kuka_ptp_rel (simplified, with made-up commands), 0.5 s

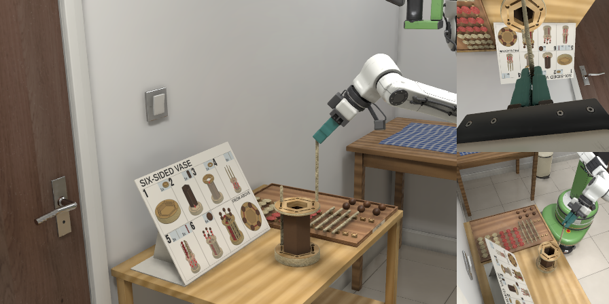R joints -115 61 59 76 -80 -77 41, 566 577 356, 66 13 -74, -19 98 0, 8. Torso joints 548. Base. Camera -40 2018 774, 50 -82 -28, -86 -51 -3

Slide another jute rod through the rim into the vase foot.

PTP_REL {A1 12.22, A2 4.45, A3 -1.28, A4 -15.28, A5 -0.48, A6 5.10, A7 2.92}
GRIP(5.5)
